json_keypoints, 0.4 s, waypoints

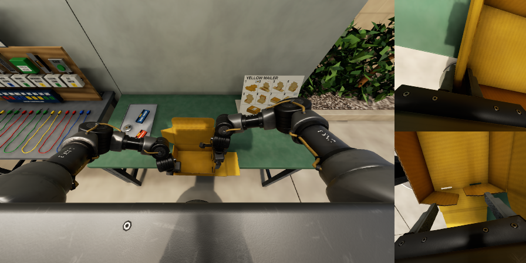R 420 -107 89, 0 0 -100, 100 6 0, 100. L 376 142 29, 18 0 -98, -1 -100 0, 22. Base. Head 0 56. Camera 119 0 811, 56 0 -83, 0 -100 0
{"right": {"points": [419.0, -107.8, 209.2, 359.7, -111.0, 89.0, 479.4, -103.7, 89.5]}, "left": {"points": [354.2, 142.1, 147.2, 375.4, 120.4, 29.2, 376.0, 162.8, 29.2]}, "base": [0.0, 0.0, 0.000], "head": [-0.001, 0.978]}

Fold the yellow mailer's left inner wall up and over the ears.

{"right": {"points": [421.6, -105.0, 200.1, 372.4, -107.5, 80.3, 469.7, -103.3, 79.8]}, "left": {"points": [354.8, 142.0, 146.5, 375.9, 120.7, 28.4, 376.5, 162.8, 28.4]}}
